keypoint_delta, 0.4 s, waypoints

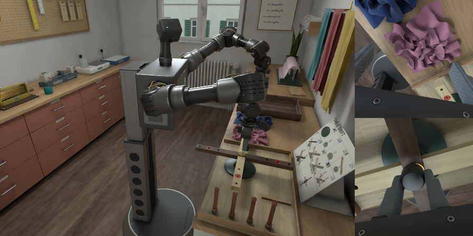R 336 635 942, 0 100 0, -41 0 -91, 31. L 507 517 1361, 0 100 0, 42 0 -91, 110. Base. Camera 789, 0 45 89, 100 0 0

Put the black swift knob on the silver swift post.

R488512505487499472513499527 L500500501 B500500500
